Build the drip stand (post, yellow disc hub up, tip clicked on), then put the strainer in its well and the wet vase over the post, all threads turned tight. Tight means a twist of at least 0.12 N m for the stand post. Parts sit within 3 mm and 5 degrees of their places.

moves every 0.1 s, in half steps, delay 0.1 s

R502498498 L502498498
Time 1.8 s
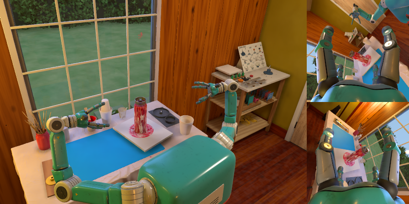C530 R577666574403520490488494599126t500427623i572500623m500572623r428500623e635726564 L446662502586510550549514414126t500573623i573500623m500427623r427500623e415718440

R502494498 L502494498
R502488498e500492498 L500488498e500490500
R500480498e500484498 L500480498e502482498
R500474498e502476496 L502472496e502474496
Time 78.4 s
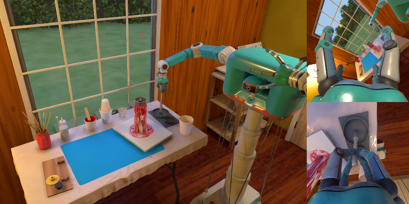C530 R531718682500600500587500451007t500486622i505500623m500506623r486500622e598639697 L611586470455510589589514543126t500573623i573500623m500427623r427500623e674639438

R500496502502604500500t500508496i484500490m500485491r514500493
R500496500502604498500t500507497i486500491m500487492r512500494
R502496500502604498500
R502496502504606500500
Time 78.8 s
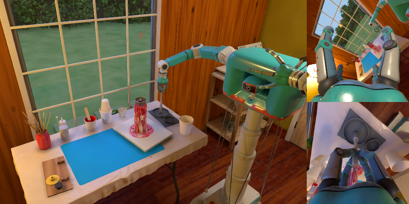C530 R531718682500600499526499404006t500486622i505500623m500506623r486500622e599642697 L611586470455510589589514543126t500573623i573500623m500427623r427500623e674639438

R502496502504604500500
R502496500502604500500
R502496500502604500500
R502496500502604500500
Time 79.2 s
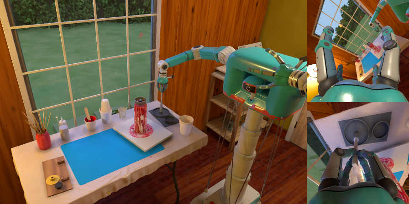C530 R531718682500600500449500414007t500486623i505500623m500506623r486500622e600644697 L611586470455510589589514543126t500573623i573500623m500427623r427500623e674639438

R502496500502604500500
R502496500502606500500t500508496i485500491
R502496498502606500500t500509495i484500490m500485491r514500493e502510498
R502496498502604500500t500510494i482500488m500484489r515500492
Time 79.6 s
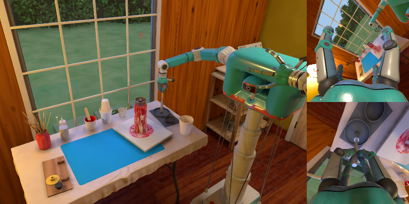C530 R531718682500600500403500476007t500486622i505500623m500506623r486500622e601647697 L611586470455510589589514543126t500573623i573500623m500427623r427500623e674639438

R502496498502604500500t500511493i480500486m500482487r517500490
R500496498502606500500t500509494i482500488m500484489r515500491
R500496498500606500500t500510494i480500486m500482488r517500490
R500494500502604500500t500510495i481500487m500483489r516500491
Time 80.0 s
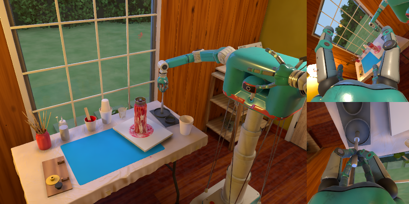C530 R531718682500600500415500553006t500487622i505500623m500506622r486500622e601651696 L611586470455510589589514543126t500573623i573500623m500427623r427500623e674639438

R500494500502604500500t500507497i485500491m500487492r512500494
R500494498502604500500
R502494498502604500500
R500496500502604500500t500508496i484500490m500486492r513500493
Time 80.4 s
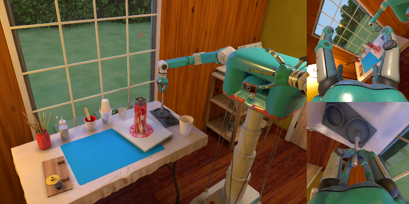C530 R531718682500600500479500598006t500486622i505500623m500506622r486500622e603655694 L611586470455510589589514543126t500573623i573500623m500427623r427500623e674639438

R500494500502604500500
R500494498502606500500t500509495i483500489m500485490r514500492e504518492
R500496498502604500500t500510494i481500487m500483488r516500491
R500494500502572500500t500508496i484500490m500486491r513500493
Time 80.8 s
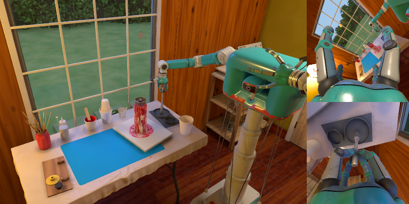C530 R531718682500600500555500583006t500486622i505500623m500506623r486500622e604660692 L611586470455510589589514543126t500573623i573500623m500427623r427500623e674639438

R500494500500530500500t500507496i485500490m500487492
Ri485500491r512500494
hold
hold
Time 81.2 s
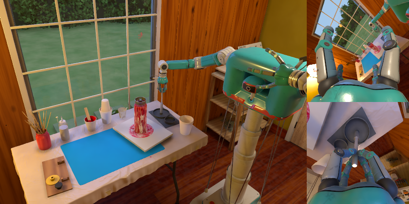C530 R531718682500600500579500561006t500486622i506500623m500506622r486500622e604663691 L611586470455510589589514543126t500573623i573500623m500427623r427500623e674639438

hold
R500494500
R500492500
hold
Ri485500490
Rt500509496i483500489m500485491r515500492
Rt500510495i481500487m500483489r517500491
Rt500507496i487500492m500488493r511500494
Rt500502499i497500499m500497499r502500499
Rt500499500i501500500m500501500r499500500
Rt500497500i502500500m500502500r497500500
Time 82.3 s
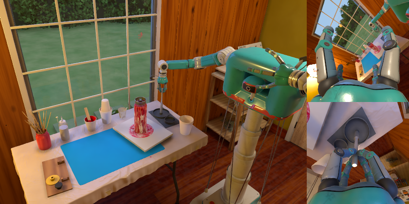C530 R531718682500600500579500561008t500486622i506500624m500507623r486500623e604663691 L611586470455510589589514543126t500573623i573500623m500427623r427500623e674639438

Rt500496499i503500499m500503499r497500499
Ri503500499m500503499r497500499
Rt500499500i503500500m500503500r498500500
Rt500501501i509500500m500507500r500500501
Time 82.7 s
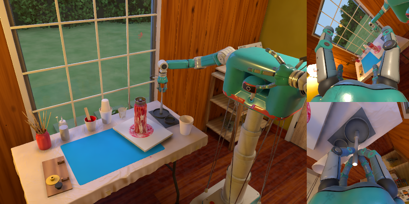C530 R531717682500600500579500561015t500482622i509500623m500510622r482500622e604662691 L611586470455510589589514543126t500573623i573500623m500427623r427500623e674639438

R502498500500488500500t500501501m500507501
R502498500500452500500t500500501
R502498500498420500500
R502498500498406500500
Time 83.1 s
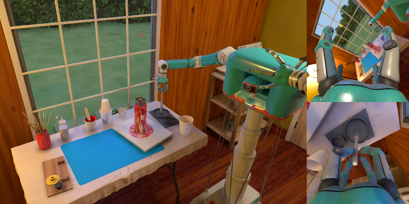C530 R531717682500600500562500579020t500483623i517500623m500517623r483500623e603661692 L611586470455510589589514543126t500573623i573500623m500427623r427500623e674639438

R500498502498406500500
R502498500498406500500
R502498500498406500500
R502498502498404500500
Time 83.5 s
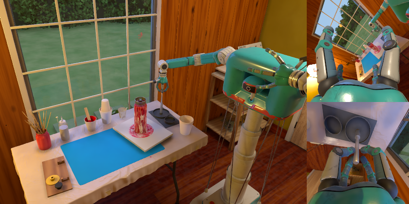C530 R531718682501600500494500600022t500482623i518500623m500517623r483500623e603657694 L611586470455510589589514543126t500573623i573500623m500427623r427500623e674639438

R502498502498404500500
R502498500498406500500
R500498500496406500500
R500498500496406500500e496478506
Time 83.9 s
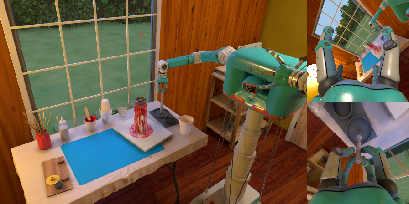C530 R531718682501600500429500571022t500482623i518500623m500517623r483500623e602652695 L611586470455510589589514543126t500573623i573500623m500427623r427500623e674639438

R502498500498418502500
R502498502500452502500
hold
hold
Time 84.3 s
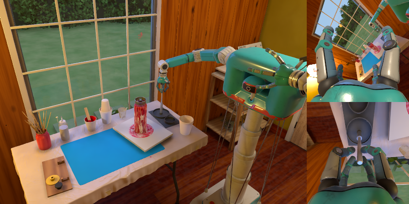C530 R531718682500600500405500530022t500482623i518500623m500517623r483500623e601649696 L611586470455510589589514543126t500573623i573500623m500427623r427500623e674639438

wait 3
R502500500
hold
Ri499500500
hold
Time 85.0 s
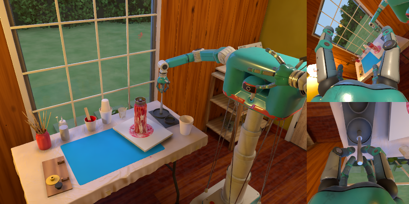C530 R531718682500600500405500530022t500482623i518500623m500517623r483500623e601649696 L611586470455510589589514543126t500573623i573500623m500427623r427500623e674639438

Ri498500499
Rt500505500i494500500m500495500r505500500
Ri499500500
Rt500505500m500494500r505500500
Rt500505500m500494500r506500500
Rt500505500m500494500r505500500
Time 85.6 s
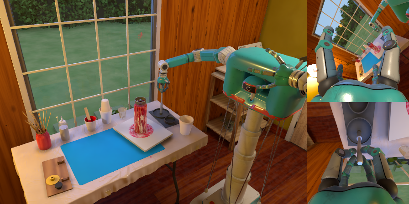C530 R531718682500600500405500530012t500487623i518500624m500513624r487500623e601649696 L611586470455510589589514543126t500573623i573500623m500427623r427500623e674639438

Rt500505500m500494500r506500500
Rt500505499r506500499
Rt500500499m500499499r506500500
Rt500507496i489500495m500488493r510500494
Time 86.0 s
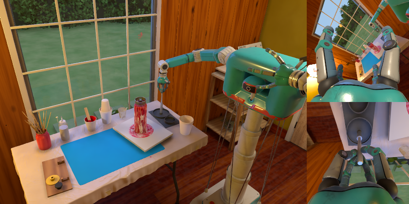C530 R531718682500600500405500530005t500491624i518500624m500510625r492500624e601649696 L611586470455510589589514543126t500573623i573500623m500427623r427500623e674639438

Rt500516490i476500487m500475483r521500485
Rt500522485i469500479m500468475r528500475
Rt500517489i475500485m500474481r522500483
R500496500500512500500
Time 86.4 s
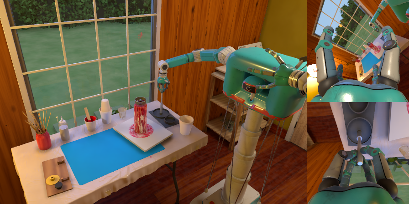C530 R531718682500600500405500530002t500492623i516500623m500508623r496500622e601649696 L611586470455510589589514543126t500573623i573500623m500427623r427500623e674639438

R500496500500548500500
R500498500500580500500
R500498502502592500500t500518488i473500483m500473479r523500481
R498500502502596500500t500520486i471500480m500470476r526500478
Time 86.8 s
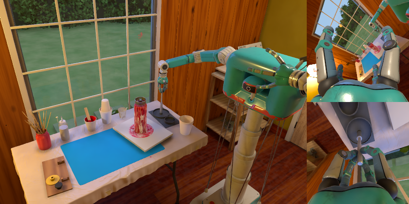C530 R531718682500600499425500566002t500492623i516500623m500508623r496500622e602651696 L611586470455510589589514543126t500573623i573500623m500427623r427500623e674639438

R498502502502596500500t500522484i468500477m500467473r528500475
R500502502502596500500t500523483i468500476m500467472r528500474
R500502502502596498500i468500477
R500502504502594498500t500522484
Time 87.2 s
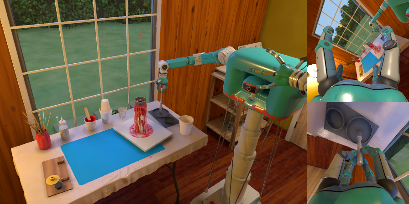C530 R531718682500600500489500599001t500493622i516500623m500507623r496500622e603656694 L611586469455510589589514543126t500573623i573500623m500427623r427500623e674639438

R500500504502596500500
R500502504502598500500e502518492
R502500504502596498500
R502500502502584498500
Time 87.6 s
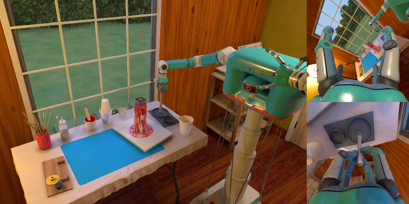C530 R531718682500600500557501582000t500493622i516500623m500507623r497500621e603660692 L611586469455510589589514543126t500573623i573500623m500427623r427500623e674639438

R502500502502548498500
R502500502500516500500t500521484i467500476
hold
hold
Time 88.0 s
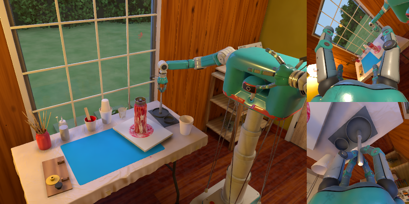C530 R531718682500600500579500561000t500494622i516500623m500507623r497500621e604663691 L611586469455510589589514543126t500573623i573500623m500427623r427500623e674639438

Rt500515490i477500486m500477483r520500485
Rt500504498i494500498m500494497r505500497
Rt500499500i501500500m500501500r499500500
Rt500498500i502500500m500502500r498500500
Rt500497499i503500499m500503499r497500499
R502498502t500495499i504500499m500506499r494500499
Rt500484500i513500500m500515500r483500501
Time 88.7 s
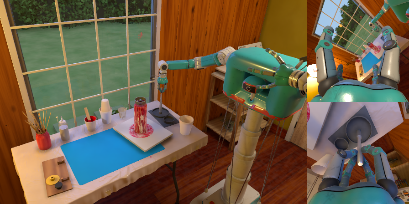C530 R531719682500600500579500561007t500490623i519500623m500510624r494500622e604663691 L611586470455510589589514543126t500573623i573500623m500427623r427500623e674639438

Rt500475500i518500501m500520501r477500502
Rt500482501i513500501m500517501
Rt500492500i505500500m500510500
Ri498500499r494500500
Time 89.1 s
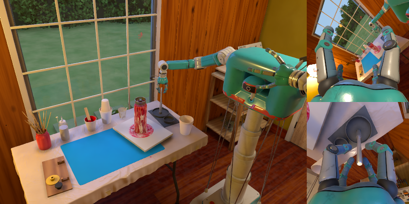C530 R531719682500600500579500561044t500469623i534500624m500527624r475500623e604663691 L611586470455510589589514543126t500573623i573500623m500427623r427500623e674639438

hold
R500494500i497500500
R500480500m500501500
R502462500
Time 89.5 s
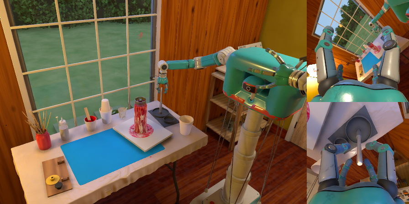C530 R531718682500600500579500561049t500468623i532500623m500531623r469500623e604663691 L611586470455510589589514543126t500573623i573500623m500427623r427500623e674639438

R502448502
R500442502
R500450500
R502466500
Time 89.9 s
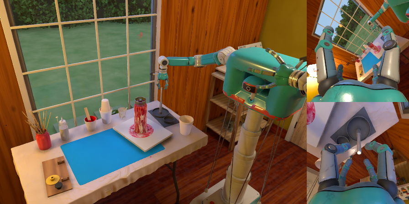C530 R531708682500600500579500561049t500468623i531500623m500531623r469500623e603659693 L611586470455510589589514543126t500573623i573500623m500427623r427500623e674639438

R502482502
hold
hold
R500498500
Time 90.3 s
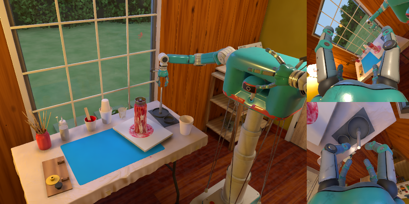C530 R531704682500600499579500561049t500468623i531500623m500531623r469500623e603657694 L611586470455510589589514543126t500573623i573500623m500427623r427500623e674639438

B502500500
B507500500
B512500500
B518500500
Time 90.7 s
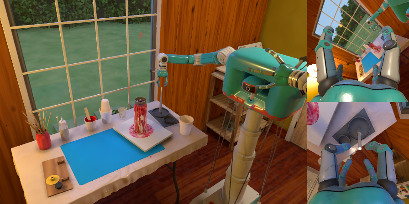C530 R530704681500600499579501561049t500468623i531500623m500531623r469500623e602657693 L610585469455510589589514543126t500573623i573500623m500427623r427500623e673639437

B524500500
B530500500
B536500500
B541500500
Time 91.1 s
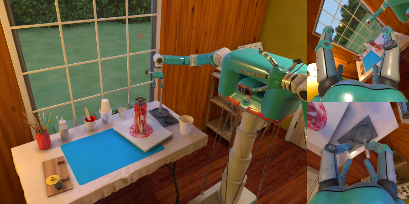C530 R520704674500600499579501561049t500468623i531500623m500531623r469500623e593657687 L600585462455510589589514543126t500573623i573500623m500427623r427500623e664639431

B546500500
B550500500
B555500500
B559500500
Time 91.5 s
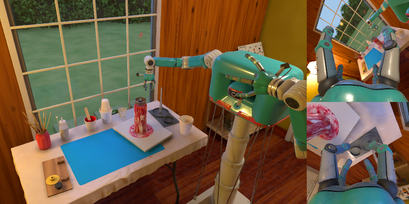C530 R502704663500600499579500561049t500468623i531500623m500531623r469500623e577657676 L582585450455510589589514543126t500573623i573500623m500427623r427500623e647639420

B562500500
B564500500
B567500500
B570500500
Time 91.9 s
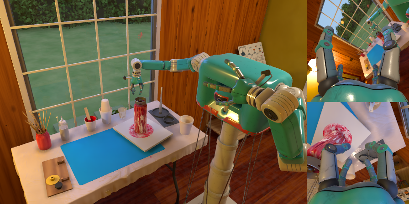C530 R479704647500600499579500561049t500468623i531500623m500531623r469500623e554657661 L559585435455510589589514543126t500573623i573500623m500427623r427500623e625639405

B571500500
B572500500
B572500500
B572500500
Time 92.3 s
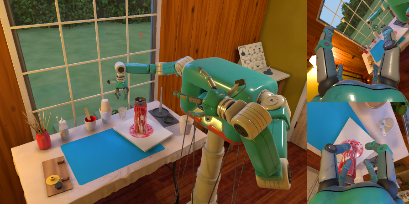C530 R453704629500600499579500561049t500468623i531500623m500531623r469500623e528657643 L533586417455510589589514543126t500573623i573500623m500427623r427500623e599639387

B572500500
B570500500
B568500499
B567500499
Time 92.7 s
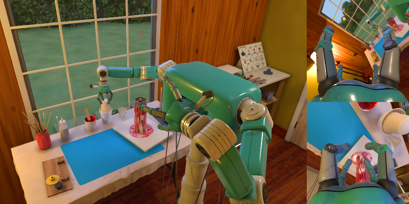C530 R427704611500600499579500561049t500468623i531500623m500531623r469500623e502657625 L506586399455510589589514543126t500573623i573500623m500427623r427500623e573639369

B564500499
B561500499
B557500499
B554500499
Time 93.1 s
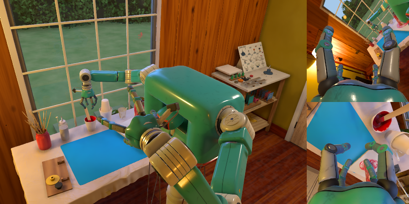C530 R403704596500600499579500561049t500468623i531500623m500531623r469500623e478657609 L483586383455510589589514543126t500573623i573500623m500427623r427500623e549639353

B549500499
B545500499
B540500500
B534500500
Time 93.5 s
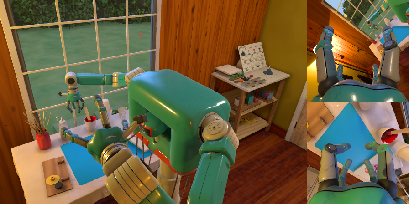C530 R386704584500600500579500561049t500468623i531500623m500531623r469500623e460657597 L465586371455510589589514543126t500573623i573500623m500427623r427500623e530639341

B528500500
B523500500
B517500500
B511500500
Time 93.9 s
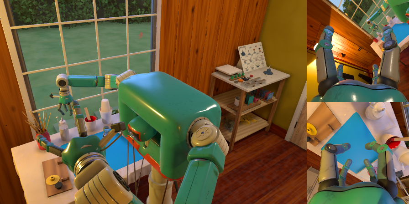C530 R376704577500600500579500561049t500468623i531500623m500531623r469500623e449657590 L456586365455510589589514543126t500573623i573500623m500427623r427500623e519639333

hold
hold
hold
hold
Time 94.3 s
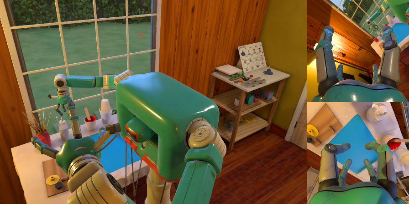C530 R375704577500600499579500561049t500468623i531500623m500531623r469500623e447657588 L455585364455510589589514543126t500573623i573500623m500427623r427500623e517639332

hold
hold
hold
R503514480494490506500
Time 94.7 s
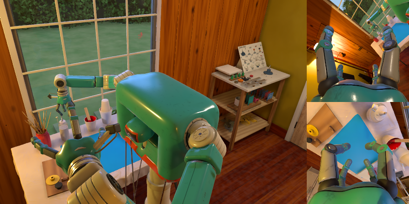C530 R375704576500600499579500561049t500468623i531500623m500531623r469500623e447657588 L454586364455510589589514543126t500573623i573500623m500427623r427500623e517639332

R500532456485480511500
R499548436481472517500
R499558424479466523500
R502562418477462527500
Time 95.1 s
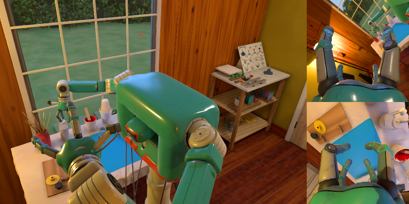C530 R374713565491599488567515573049t500468623i531500623m500531623r469500623e450663586 L454586364455510589589514543126t500573623i573500623m500427623r427500623e517639332

R502562418479464529500
R500562418481464531500
R500562418481464531500
R500564418482466533500
